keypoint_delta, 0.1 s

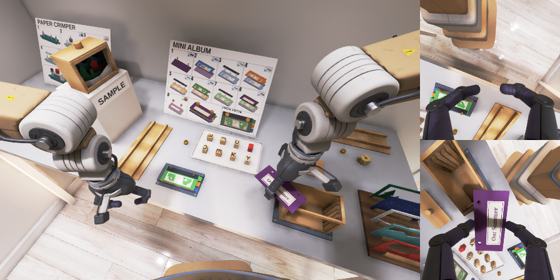R 180 455 220, 0 100 0, -80 0 -60, 54, tips 0 -35 146, 0 35 146. L -216 510 195, 0 100 0, -99 0 -13, 32, tips 0 24 130, 0 -24 131. Base. Camera 606, 0 77 63, 100 0 0

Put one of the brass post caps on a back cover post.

R500500500488500492511500509t500505499i500493499 L500500500495500500504500501t500500500i500500499 B530554431
